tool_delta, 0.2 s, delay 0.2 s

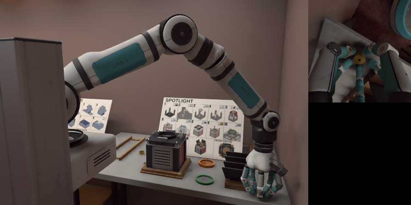R 358 444 756, 0 100 0, -71 0 70, 36, tips 0 -26 146, 25 -8 146, 15 21 146, -15 21 146, -24 -8 146. Base. Camera 1262, 0 17 99, 100 1 0

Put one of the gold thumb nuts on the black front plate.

R500500502500500500491t500505500i496501500m498497500r502497500l503502500 B500500500
